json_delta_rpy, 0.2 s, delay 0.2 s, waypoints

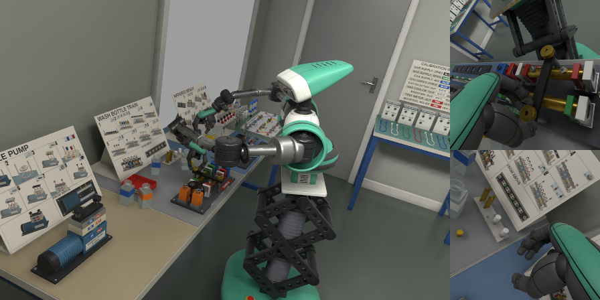R 499 -246 136, -1 -1 -100, 96 27 -1, 29, tips 15 25 124, 24 68 126, 6 69 125, -10 41 66, -21 39 60. L 459 85 95, 1 0 -100, 88 47 1, 23, tips 15 -29 123, 24 -66 125, 5 -67 126, -10 -43 56, -22 -41 51. Base. Camera 256 1543 882, 5 -91 -42, -98 -14 17

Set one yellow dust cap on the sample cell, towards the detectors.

{"right": {"position": {"x": 0.3, "y": 0.4, "z": 0.1}, "thumb": {"thumb_x": 0.2, "thumb_y": -0.1, "thumb_z": 0.0}, "index": {"index_x": 0.0, "index_y": -0.2, "index_z": 0.0}, "middle": {"middle_x": 0.0, "middle_y": 0.1, "middle_z": 0.0}, "ring": {"ring_x": 0.0, "ring_y": 0.0, "ring_z": 0.1}, "little": {"little_x": 0.2, "little_y": -0.6, "little_z": -0.5}}, "left": {"position": {"x": -0.2, "y": 2.5, "z": -0.4}, "rotation": {"roll": -0.2, "pitch": -0.1, "yaw": 51.0}, "thumb": {"thumb_x": 0.1, "thumb_y": -0.3, "thumb_z": -0.1}, "index": {"index_x": -1.0, "index_y": 1.4, "index_z": -0.9}, "ring": {"ring_x": -0.5, "ring_y": 0.4, "ring_z": 0.3}, "little": {"little_x": 0.4, "little_y": 0.1, "little_z": 0.3}}, "base": {"forward": 0.6, "left": 0.6, "turn_left": 0.0}}
